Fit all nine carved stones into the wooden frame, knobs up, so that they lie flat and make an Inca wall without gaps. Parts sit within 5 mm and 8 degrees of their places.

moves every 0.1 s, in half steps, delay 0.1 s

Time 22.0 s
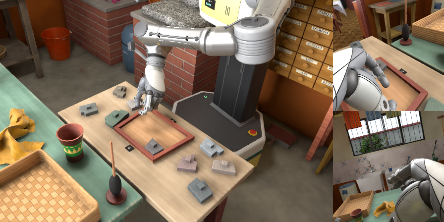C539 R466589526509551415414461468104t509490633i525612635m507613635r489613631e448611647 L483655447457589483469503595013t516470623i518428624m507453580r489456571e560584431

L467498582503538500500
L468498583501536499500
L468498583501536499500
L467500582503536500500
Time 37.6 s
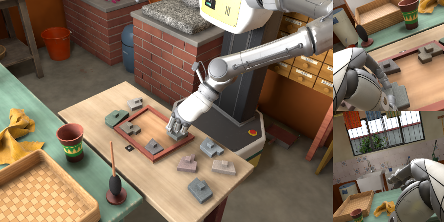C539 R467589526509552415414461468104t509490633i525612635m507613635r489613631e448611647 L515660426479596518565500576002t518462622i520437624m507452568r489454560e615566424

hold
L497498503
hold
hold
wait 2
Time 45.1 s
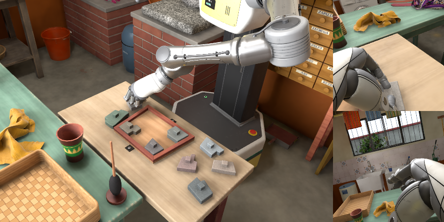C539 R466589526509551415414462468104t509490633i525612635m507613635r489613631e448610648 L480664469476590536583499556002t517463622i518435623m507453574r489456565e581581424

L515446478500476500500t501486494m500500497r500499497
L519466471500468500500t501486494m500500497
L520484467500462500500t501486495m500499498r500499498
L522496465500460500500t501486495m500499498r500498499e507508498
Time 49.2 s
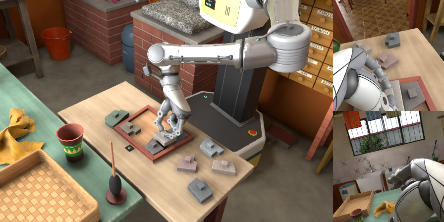C539 R467589526509551415414461468104t509490633i525612635m507613635r489613631e448611647 L505659419461589477425484564002t518462622i520435624m507452568r489453560e582585424

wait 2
L501498501501500501500
L501500501501498501500
L503504503501498501500
L503508503
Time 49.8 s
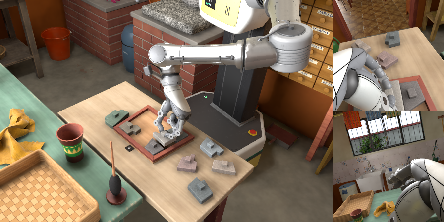C539 R467589526509551415414461468104t509490633i525612635m507613635r489613631e448610647 L505659419461589478424483563002t518462622i520435624m507452568r489453560e582586424

L501510501
L501508501
L503508500
L504508498
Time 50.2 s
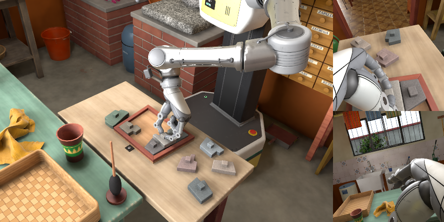C539 R466589526509551415414461468104t509490633i525612635m507613635r489613631e448610647 L505661419461589478424482563002t518462622i520435624m507452568r489453560e582587424

L503508497
L500506500
L501502501
hold
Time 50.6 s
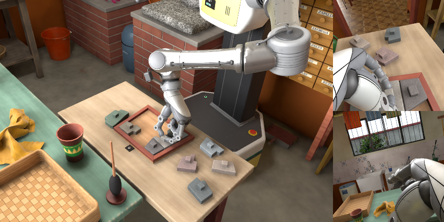C539 R467589526509551415414461468104t509490633i525612635m507613635r489613631e448610647 L505663419461589478424482563002t518462622i520435624m507452568r489453560e582588424

L503498500500498500500
L501498501
hold
L501500501t502489496i501511494
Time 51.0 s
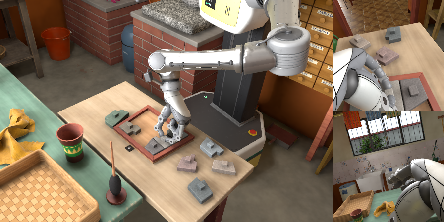C539 R466589526509551415414461468104t509490633i525612635m507613635r489613631e448611647 L505663419461589478424482562002t518462622i520435624m507452568r489453560e582588424

Lt501496499i500504498
L501498501t500501500i500499500
hold
Lt500501500
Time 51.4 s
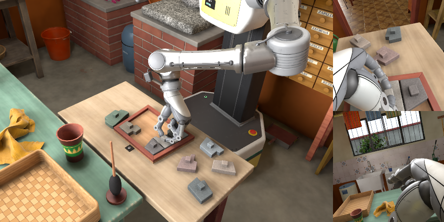C539 R467589526509551415414461468104t509490633i525612635m507613635r489613631e448611647 L505663419461589478424482562004t517463622i519434624m507452568r489453560e582588424

L501494501t500501500i500499500
L501492501t499504500i500497500
L500486500t499507500i499494500m500501504r500501503
L500484500t499505500i499496500m500502507r500501506
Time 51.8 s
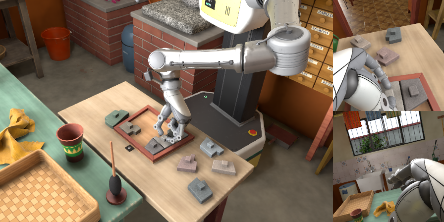C539 R466589526509551415414461468104t509490633i525612635m507613635r489613631e448611647 L505662419461589478424482562009t517467622i519430624m507452569r489454561e582587424

L501488501m500502508r500501506
Li499500499m500500507r500501506
Lm500499505r500502504
Lr500502504
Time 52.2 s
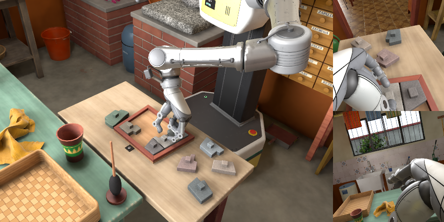C539 R467589526509551415414461468104t509490633i525612635m507613635r489613631e448611647 L505661419461589478424482562012t516469622i518429624m507454578r489455568e582587424

L503496497m500500502r500501502
L511480486499502499500
L522466471497506497500
L538466445494510497500
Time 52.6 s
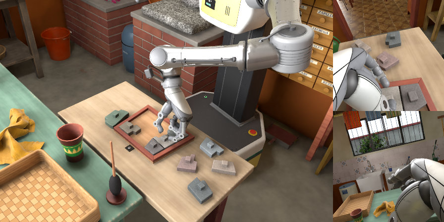C539 R466589526509551415414462468104t509490633i525612635m507613635r489613631e448611647 L507659417461589477424483563012t516470622i518428623m507453580r489457571e583586424

L553476424491514495500
L564488409490514493500
L564494406490514493500
L563498408490514493500
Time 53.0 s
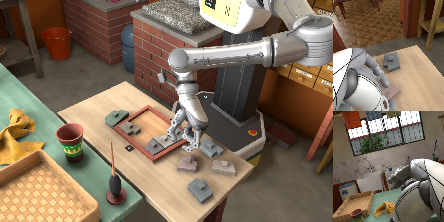C539 R467589526509551415414461468104t509490633i525612635m507613635r489613631e448611648 L517655401463590476430490571012t516470622i518428623m507453580r489457571e596579422

L563498411490516493500
L559506418491514495500
L550514429493512496500
L534522450494508497500
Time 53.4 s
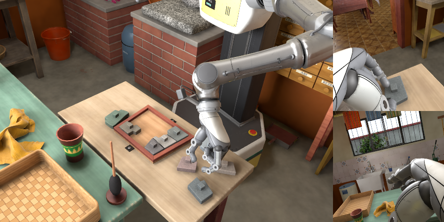C539 R467589526509551415414461468104t509490633i525612635m507613635r489613631e448611648 L529656383464590475438497578012t516470622i518428623m507453580r489457571e609576422

L521524473496506499500
L507514490
L503504500497500500500
hold
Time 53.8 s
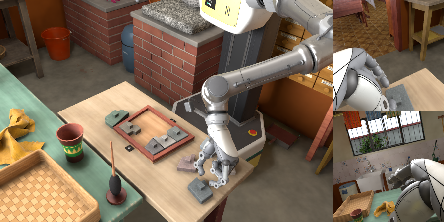C539 R467589526509552415414461468104t509490633i525612635m507613635r489613631e448611647 L533660377464590474440500580012t516470622i518428623m507453580r489457571e612577423

hold
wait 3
L499496501
hold
hold
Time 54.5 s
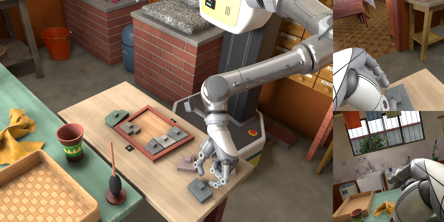C539 R467589526509551415414461468104t509490633i525612635m507613635r489613631e448611647 L533660377464590473440500580012t516470622i518428623m507453580r489457571e612577423

hold
L496506499
L489514495
L487522493
L491522495t500498500i500501500
